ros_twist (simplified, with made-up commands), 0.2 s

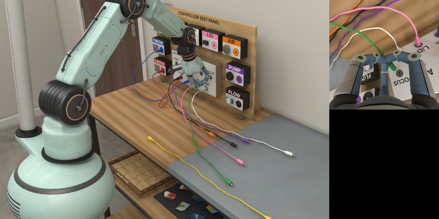R 619 110 127, 30 0 -96, 86 43 27, 0, tips 0 0 131, 9 6 131, -8 6 131. Base. Camera -428 -1063 828, 53 72 -45, 79 -62 -7

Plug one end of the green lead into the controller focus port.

twist: {linear: {x: 0.043, y: 0.020, z: 0.034}, angular: {x: -0.01, y: 0.24, z: -0.05}}
gripper: {position: 0.003}
thumb: {thumb_x: 0.000, thumb_y: 0.000, thumb_z: 0.000}
index: {index_x: 0.000, index_y: 0.000, index_z: 0.000}
middle: {middle_x: 0.000, middle_y: 0.000, middle_z: 0.000}
cmd_vel: {linear: {x: 0.000, y: 0.000}, angular: {z: 0.00}}
